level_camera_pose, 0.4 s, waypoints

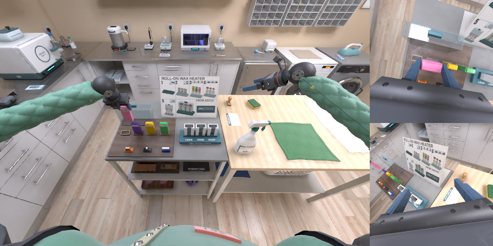R 346 409 636, -58 60 55, 72 6 69, 110. L -337 523 586, 0 92 40, 100 0 0, 50. Base. Camera 1671, 0 74 67, 100 0 0
R587602409442560555572506569110 L416631397500592540600500500050 B500500500

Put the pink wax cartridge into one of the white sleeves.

L455631395500592540600500500038
